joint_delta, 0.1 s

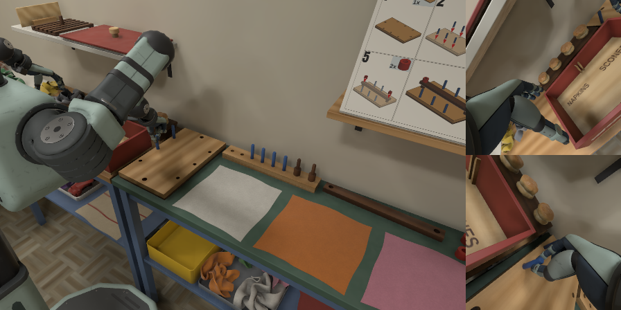R joints 112 -8 48 96 42 20 -2, 500 55 72, 0 -1 -100, 97 25 0, 1, tips 13 28 104, 13 47 105, 6 38 53, -8 36 47. L joints 147 9 -67 131 -57 1 -45, 361 423 208, 0 0 -100, -100 0 0, 81, tips 13 10 103, 18 -89 104, 3 -89 105, -11 -90 102. Torso joints 721. Base. Camera -165 -699 694, 69 44 -58, 55 -84 2

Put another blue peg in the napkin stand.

R499500500500500500500499t501502499i500499500m500500500r500500500
